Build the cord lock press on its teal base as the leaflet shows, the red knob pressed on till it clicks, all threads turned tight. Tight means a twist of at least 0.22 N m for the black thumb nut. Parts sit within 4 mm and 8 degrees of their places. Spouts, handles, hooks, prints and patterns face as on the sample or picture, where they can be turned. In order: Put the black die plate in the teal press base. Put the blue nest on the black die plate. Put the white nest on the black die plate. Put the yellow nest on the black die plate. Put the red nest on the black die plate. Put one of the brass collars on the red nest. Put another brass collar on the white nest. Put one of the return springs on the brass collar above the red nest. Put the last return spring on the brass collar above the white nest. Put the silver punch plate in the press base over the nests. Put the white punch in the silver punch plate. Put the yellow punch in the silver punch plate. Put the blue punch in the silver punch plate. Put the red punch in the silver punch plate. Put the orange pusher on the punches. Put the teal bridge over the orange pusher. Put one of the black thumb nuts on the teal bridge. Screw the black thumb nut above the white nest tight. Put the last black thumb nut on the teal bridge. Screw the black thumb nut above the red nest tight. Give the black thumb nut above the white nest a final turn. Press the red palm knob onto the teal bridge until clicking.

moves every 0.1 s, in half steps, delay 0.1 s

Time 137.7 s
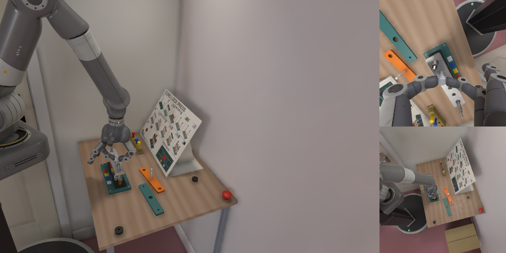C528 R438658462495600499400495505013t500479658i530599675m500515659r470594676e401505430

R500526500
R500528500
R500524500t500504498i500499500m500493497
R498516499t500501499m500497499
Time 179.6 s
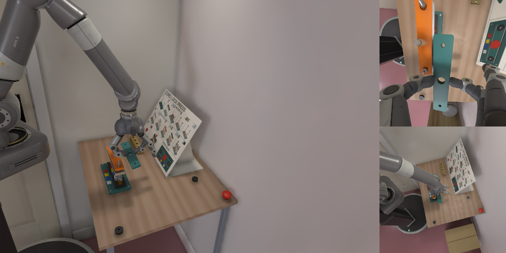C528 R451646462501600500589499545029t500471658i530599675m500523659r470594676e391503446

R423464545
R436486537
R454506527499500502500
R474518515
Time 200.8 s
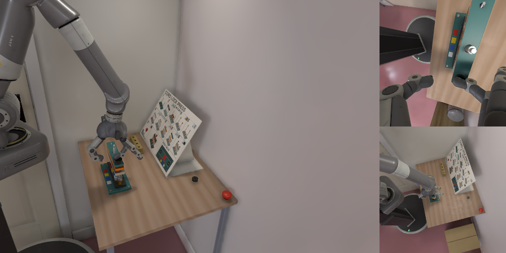C528 R433650451485598490582519555040t500468658i530623659m500531660r470625657e389501444

R529512509
R531510493
R522510477m500512505
R508510467
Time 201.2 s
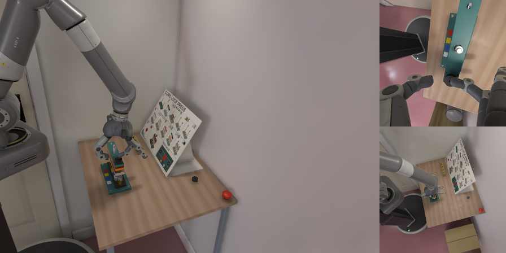C528 R438650454484598489581520555035t500468658i530623659m500526660r470625657e392503446

R489510467m500512505
R474510475m500511505
R467512492
R464512508
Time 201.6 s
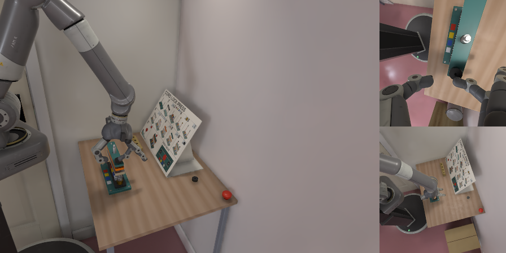C528 R438650448484598490581519555041t500468658i530623659m500533660r470625657e391502443

R471512525m500505505
R487512536m500505505
R506512533m500505505
R520512523
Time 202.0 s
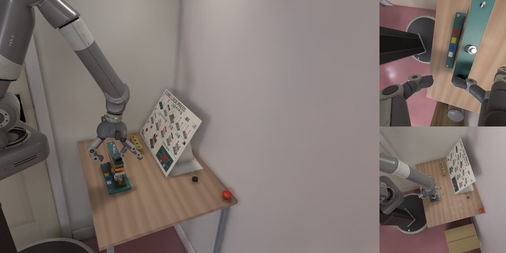C528 R433650451485598490582519555040t500468658i530623659m500531660r470625657e389502444

R524510505m500507505
R524510491m500510505
R514510488
Rm500511505
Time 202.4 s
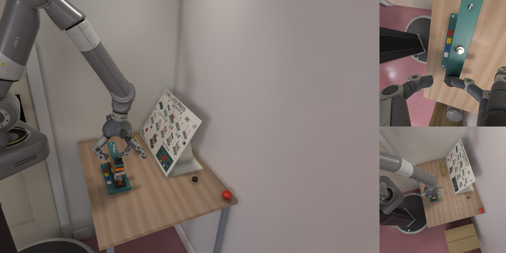C528 R438650454484598489581519555036t500468658i530623659m500527660r470625657e392503445

Rm500511505
R501510496m500511505
R503510499497500501500t500499500m500512505
R506506500499488502500m500513505
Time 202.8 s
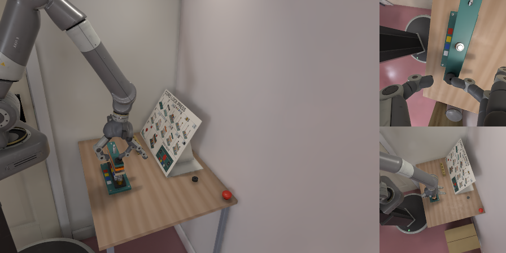C528 R438650453484598489581519555037t500468658i530623659m500528660r470625657e392503445

R510502503502472501500
R514504509511458493500
R513510512519450485500
R509514511524444482500m500508502
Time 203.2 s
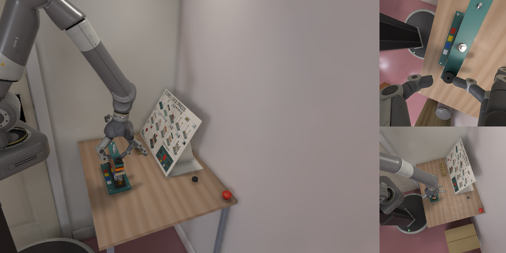C528 R440650453488599490569515571042t500467658i530623659m500533662r470625657e391503444

R508516509522444482500t500501500i500502498m500497497
R505516504514452488500m500493496
R502516501506464495500t500506500m500489497
R500512500501482498500t500513500m500487498
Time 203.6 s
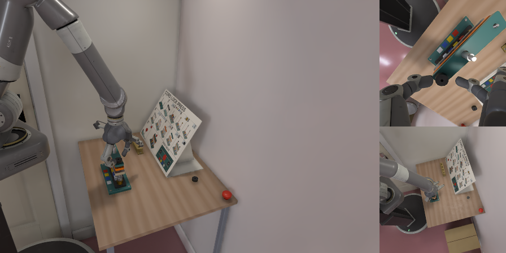C528 R442653455501600503536497593046t500468658i530623659m500537662r470625657e390501438

R500508500500494500500
Rt500499499m500491499
Rt500501498i500501499m500496497r500498502
Rt500506495i500498502m500488493r500496504
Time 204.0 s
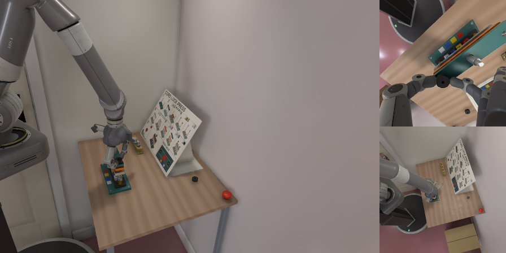C528 R442655455501600503527496596026t500475658i530622659m500524660r470625657e392502437

Rt500514493i500495504m500481489r500493506
Rt500515492i500492506m500481489r500492506
Rt500518492i500492506m500479489r500492506
R501500503500504500500i500495504r500492506
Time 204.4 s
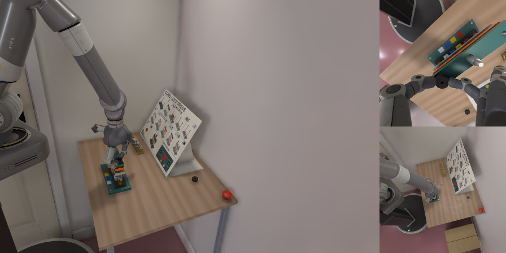C528 R442655455501600503527496596022t500475656i530615665m500521657r470618662e392502438

R501498503500522500500t500517493i500498501r500492505
R501500503500542500500m500478489r500492505
R501500503500550500500r500492505
R503500503500550500500i500496502r500492505
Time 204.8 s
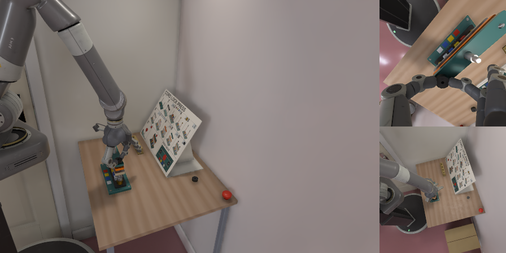C528 R442655455501600503542496591022t500476657i530608670m500521658r470608669e392502438

R503500503500550500500i500494503r500492505
R503500503501552498500i500494504r500491504
R503500503501552498500i500494503r500494503
R503500503500550500500
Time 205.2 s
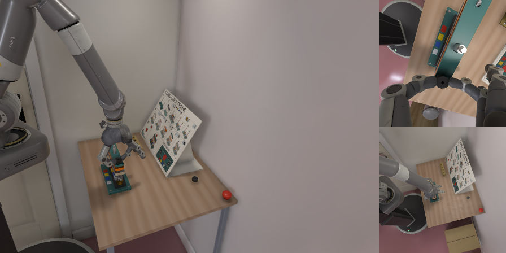C528 R442655455503600503573496569022t500476657i530603673m500521658r470599674e390502441

R504500501500552500500
R504500501500552500500t500516492i500497501r500499501
R504500501500550500500
R504500501500550500500i500496501r500499500
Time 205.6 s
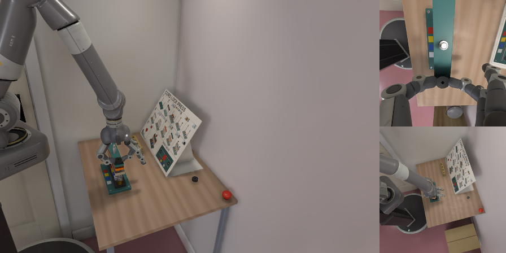C528 R442655455504600502593496537022t500476657i530598675m500521658r470596676e389502444

R504500501498552499500
R504500501498552499500
R504500499500552500500
R504500499500550500500
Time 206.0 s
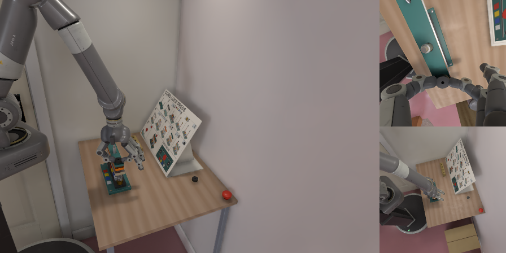C528 R442655455504600500600496501022t500476657i530594676m500521658r470594676e388502447

R504500499500540500500
R504500501500528500500
R504500501500520500500
R504500501500518500500
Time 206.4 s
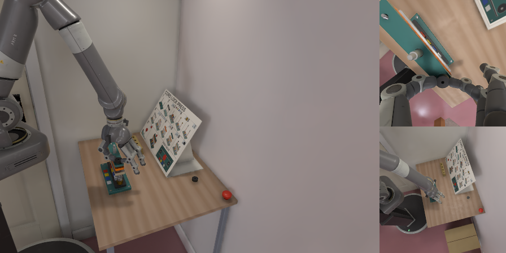C528 R442655455503600499596496473022t500476657i530594676m500521658r470595676e388502449

R500500500500496500500
hold
hold
hold
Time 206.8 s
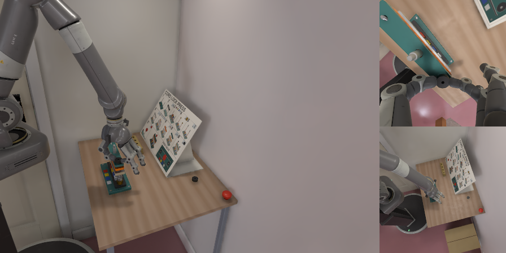C528 R442655455503600499596497473022t500477657i530594676m500522658r470595676e387502449

hold
R501500498500500500500t500509496m500487494
R501498498500496500500t500501500m500498500
Rt500499500m500501500
Rt500498500m500502500
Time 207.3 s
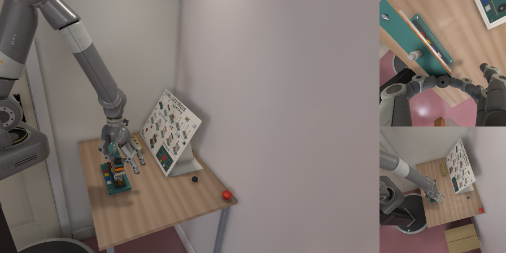C528 R442655455503600499597496475024t500476658i530594676m500523659r470595676e387502449

Rt500497499m500503499
Rt500494500i500507497m500506500r500507497
Rt500493500i500516492m500506501r500518490
Ri500521488m500504501r500520488
Rt500497501i500519488r500518488
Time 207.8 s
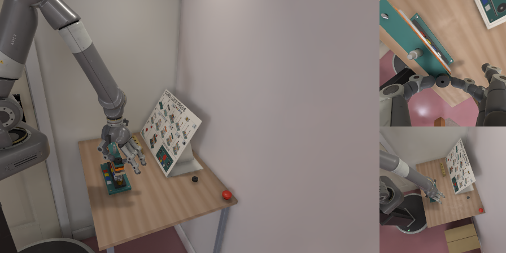C528 R442655455503600499597496475035t500470657i530601673m500528659r470602673e387502449

R499494502t500499501i500514490r500513491
R499486502i500509493r500509493
R504472501i500506495r500505496
R509460499500502500500m500501501r500502498
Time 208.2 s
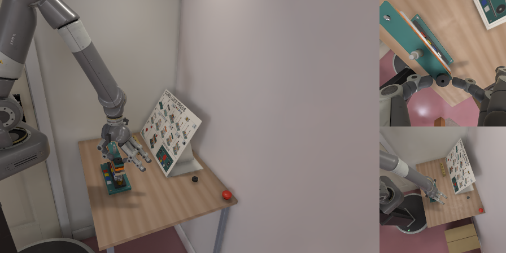C528 R442653455503600499597496475039t500467658i530621660m500530659r470622659e386502448

R525462500r500503497
R549478503500504500500
R575498507501506503500r500503497
R596516507501508503500r500504496
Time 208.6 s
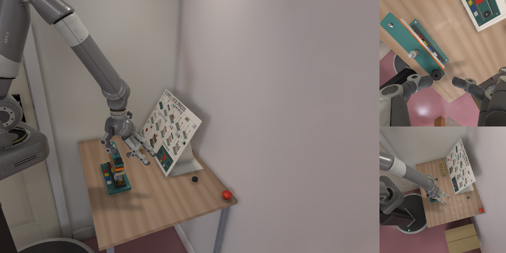C528 R448646455504600499596496473040t500467658i530624657m500530660r470622660e384501447

R607528506502510501500
R611534507503510499500
R611538505503508499500r500503497
R611540505503508499500
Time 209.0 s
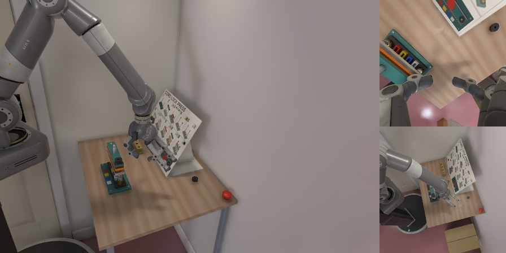C528 R471651457502600500594498466040t500467658i530624657m500530660r470622660e402510455

R613540508503510499500
R613540508503510497500
R610542509503508497500r500503497
R610544511503508499500
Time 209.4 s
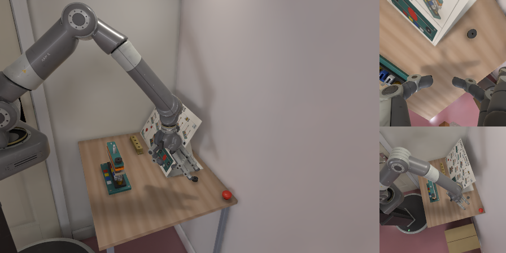C528 R495660458501600501592499460040t500467658i530624657m500530660r470621660e420526459

R608544515501512498500
R607546519499514497500r500503497
R592544527499516497500
R570542537499520497500r500503497
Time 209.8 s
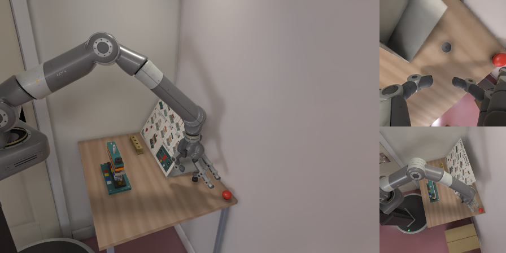C528 R519670461500600501588500452040t500467658i530624657m500530660r470620661e436547460

R539536544497526497500r500503497
R506532548497530497500r500503497
R488522545499528496500r500503497
R485512529499520496500r500503497
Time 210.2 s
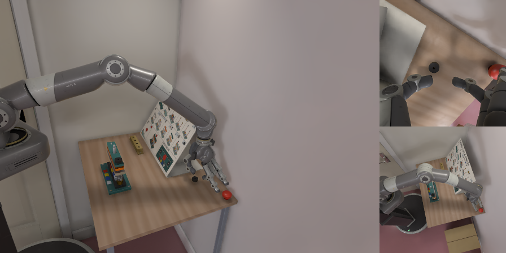C528 R528678470500600499577499437040t500467658i530624657m500530660r470618663e441563465

R487506515499510497500
R494502506r500505496
Rr500506495
hold
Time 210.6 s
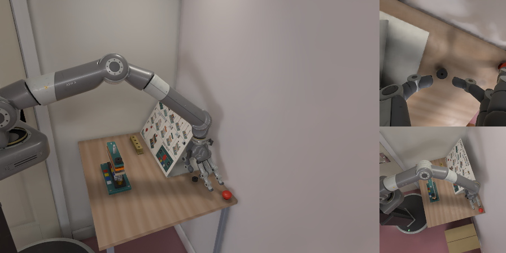C528 R526680475502600498571497430040t500467658i530624657m500530660r470616665e438563469

Rr500505496
R498506499r500505496
R498516499r500505496
R500526500r500503497
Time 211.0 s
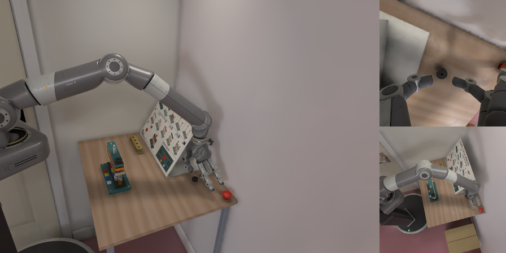C528 R526681474502600498571497430040t500467658i530624657m500530660r470622660e439563469

R500532500
R500530500
R499524502502498501500
R499516502t500509500m500491500
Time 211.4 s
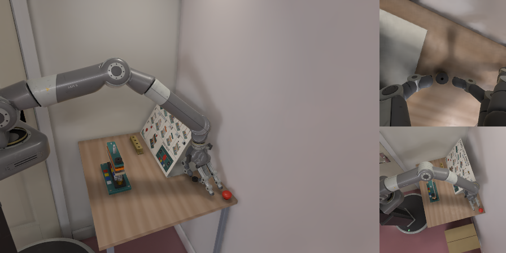C528 R526687474502600498571497430040t500467658i530624657m500530660r470624657e440567469

R500508500500500500500t500502499m500498499
R500504500t500504498i500497502m500494497r500497503
Rt500506497i500494505m500491495r500493506
Rt500508497i500493506m500487495r500493506
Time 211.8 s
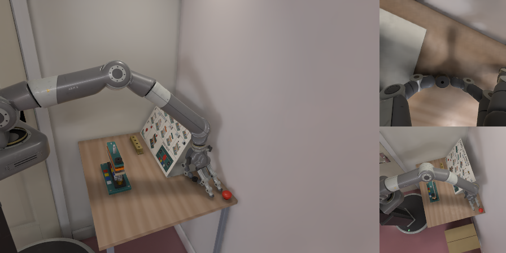C528 R526689474501600498572498430031t500471657i530623658m500526659r470624657e441569469

Ri500492506m500490497r500492506
Rt500507498i500492506m500491497r500492506
Rt500508498i500492506m500490497r500492506
Ri500492505r500492505
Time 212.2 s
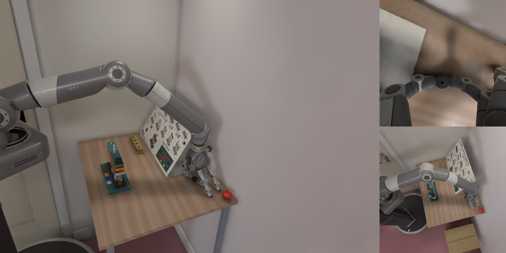C528 R526689474502600498572497430024t500474656i530616664m500521658r470616664e440569469

Rt500508497i500492505m500488496r500492505
Rt500508497i500492505r500492505
R497500501i500492505m500487494r500492505
R496490501
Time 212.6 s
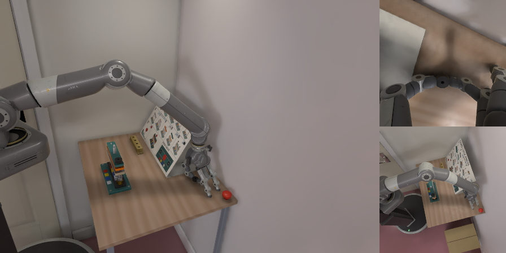C528 R526689474503600497572496430023t500475657i530611667m500522659r470611667e440568470

R503474499503498503500i500492505r500492505
R514458494503494503500i500492505r500492505
R521448481503486503500i500492504r500493504
R517450466508476502500
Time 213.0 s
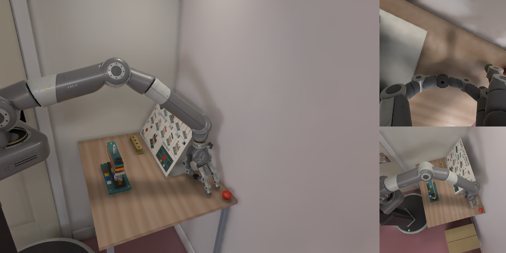C528 R527683474502600499573498432023t500475657i530602673m500522659r470602673e440566468

R497450455510468501500
R464450453511466499500i500497501
R431448466511464497500
R406446479509464497500
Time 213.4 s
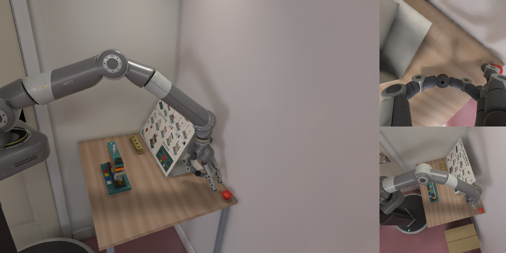C528 R526673465501600505586502449023t500475657i530596676m500522659r470598675e440554459

R396448491506464495500
R390454503501464496500
R389456514499464497500
R390458518497462497500
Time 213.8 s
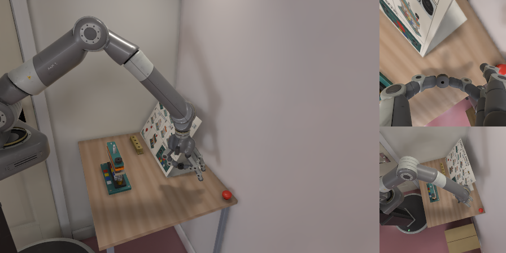C528 R504662463503599511597499475023t500475657i530594676m500522659r470598675e426529453

R391458520497462497500
R392460525496460499500
R392462531494454498500
R394464538492448498500
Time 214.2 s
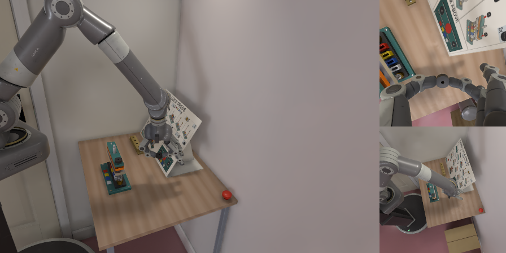C528 R480652467504599510600495505023t500475657i530594676m500522659r470598675e409513450

R393466542492446500500
R394468544494444500500
R396470545494442500500
R396472545494442500500
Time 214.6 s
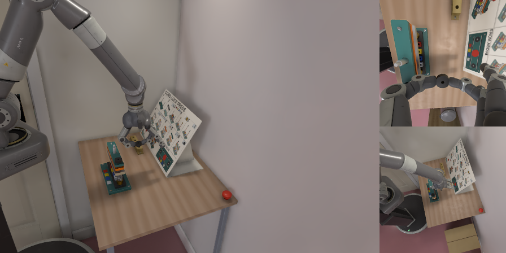C528 R456645476504600507589494545023t500475657i530594676m500522659r470598675e391503447

R398478546493446502500
R403484541493450502500
R420498536496458501500
R442516526497468501500
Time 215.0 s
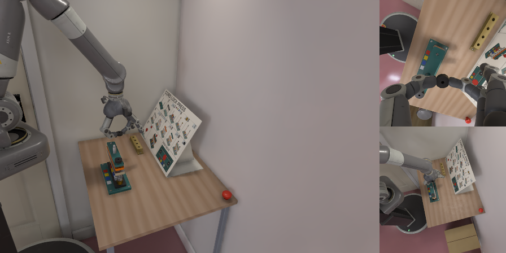C528 R434640485502600503563496578023t500475657i530594676m500522659r470598675e378498444

R466526516499480502500
R485528508499492502500
R496518501
R500508500
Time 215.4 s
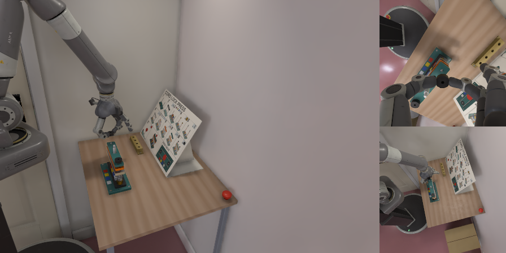C528 R425644489502600502549497587023t500475657i530594676m500522659r470598675e377499446

hold
hold
hold
R501508498
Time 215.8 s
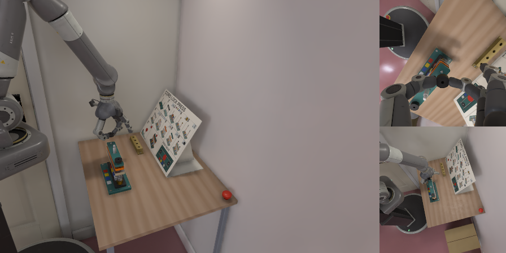C528 R425645489501600502549498587023t500475657i530594676m500522659r470598675e378499447

R501520498
R500528500
R498530499
R498526499
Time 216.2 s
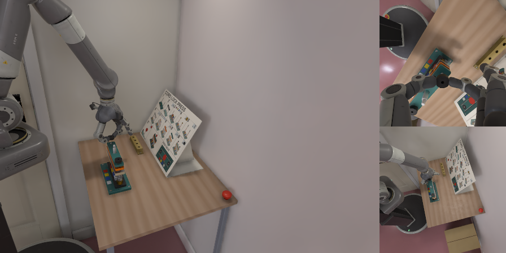C528 R425650489501600502549498587023t500475657i530594676m500522659r470598675e381500449

R500520500
R500512500
R500506500
hold
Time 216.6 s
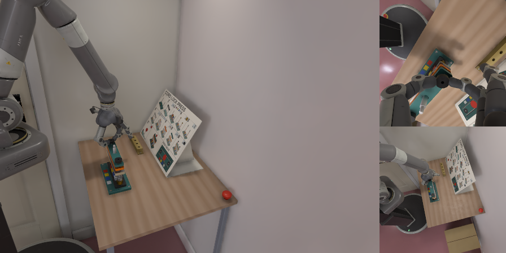C528 R425654489501600502549498587023t500475657i530594676m500522659r470598675e384502452

hold
R500502500500526500500
R500502500500556500500
R500502500500580500500
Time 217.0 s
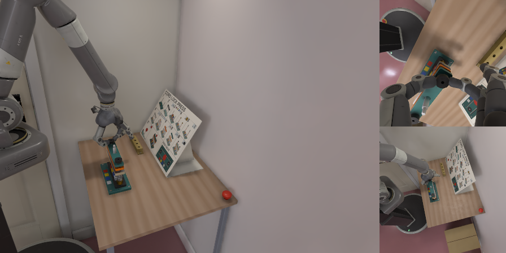C528 R425654489502600502561497580023t500475657i530594676m500522659r470598675e383502452

R501500498500594500500
R501500498500578500500
R501502498500552500500t500506498m500490495r500499500
R501502498500526500500t500502500m500496499
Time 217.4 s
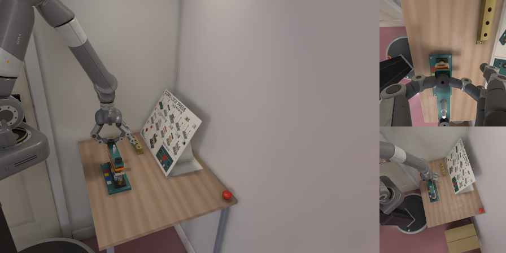C528 R425654489502600501595498532023t500475657i530594676m500522659r470598675e381502455

Rt500499500m500501500r500501500
Rt500498500m500502500r500501500
Rt500496500m500503500
R500500500500500500500t500495500m500504500
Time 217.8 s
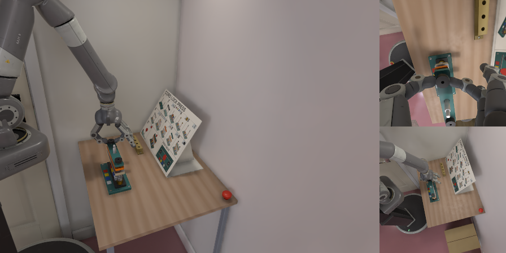C528 R425654489502600501597498525027t500474657i530594676m500524659r470598675e380502456

Rt500495500i500514492m500505500r500513492
Ri500520489r500519488
R500500500i500520488m500502501r500520487
Ri500517488m500501501r500514490
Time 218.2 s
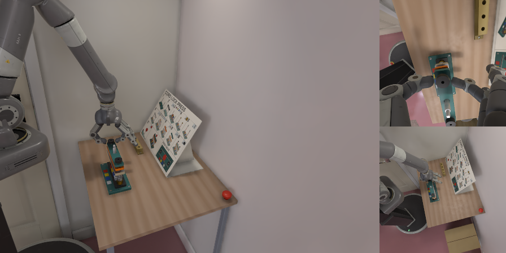C528 R425654489502600501597498525036t500469657i530609668m500529659r470612667e380502456

R500498500i500511491r500509493
R500488500500498500500t500500501i500508494
R499480497497492501500r500503497
R495478494491470510500
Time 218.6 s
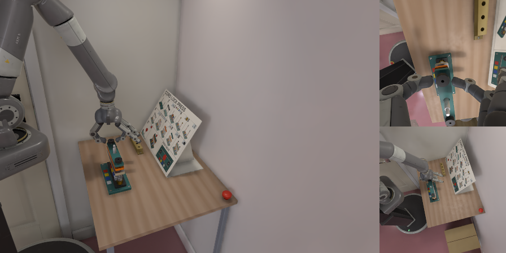C528 R425652489502600500596498527038t500468658i530624658m500529660r470623659e379502455

R490482491486446517500
R491490489485436522500
R489494488487438523500
R490504491490454518500i500500499
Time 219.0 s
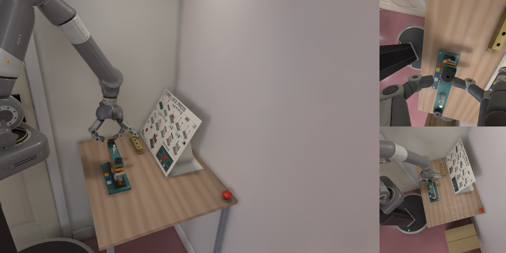C528 R423649486491599490578513561038t500468658i530624657m500529660r470624657e381502455

R494512494495472511500
R495510494498488506500i500501499
Ri500503497m500501502
Ri500503497
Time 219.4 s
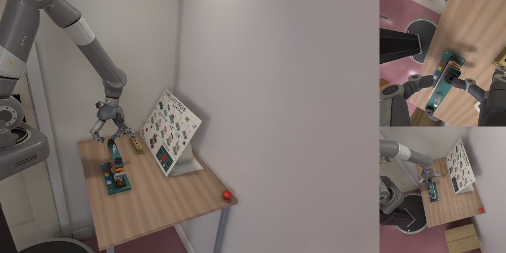C528 R422649485487598485564520574037t500468658i530621660m500529658r470624657e384504457

Ri500505496m500501503
R497508497
R504508489
R508508480m500501504
